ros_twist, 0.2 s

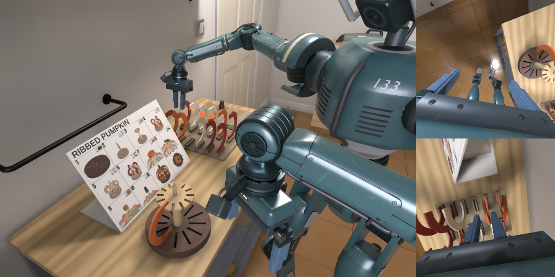R 269 -680 191, 13 9 -99, 54 -84 -1, 24. L 477 109 327, 0 0 -100, 0 -100 0, 110. Base. Camera 686 334 719, -41 -73 -54, -87 49 -1

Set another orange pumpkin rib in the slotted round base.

right_twist: {linear: {x: -0.004, y: -0.005, z: -0.010}, angular: {x: 0.02, y: -0.01, z: -0.03}}
right_gripper: {position: 0.024}
left_twist: {linear: {x: 0.000, y: 0.000, z: 0.000}, angular: {x: 0.00, y: 0.00, z: 0.00}}
left_gripper: {position: 0.110}
cmd_vel: {linear: {x: 0.000, y: 0.000}, angular: {z: 0.00}}
